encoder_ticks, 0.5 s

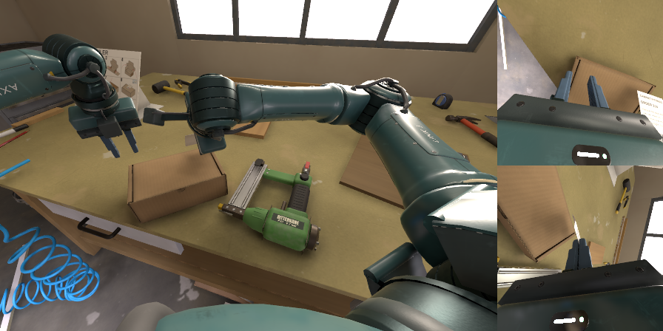R joints 92 37 -80 122 -134 93 172, 512 -106 190, 79 -2 -62, 62 -1 79, 0. L joints 102 16 -92 69 -90 89 59, 583 71 150, 21 3 -98, 10 -99 -1, 30. Torso joints 283. Base. Head -26 40. Camera 105 -37 420, 69 -33 -64, -43 -90 0
3099,2464,1134,3439,520,3110,4005,0,3211,2226,999,2834,1021,3065,2721,30,283,0,0,2048,1755,2504

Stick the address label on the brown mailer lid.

2969,2328,1175,3390,386,3185,4008,0,3192,2121,992,2758,1012,3049,2751,30,282,0,0,2048,1756,2505
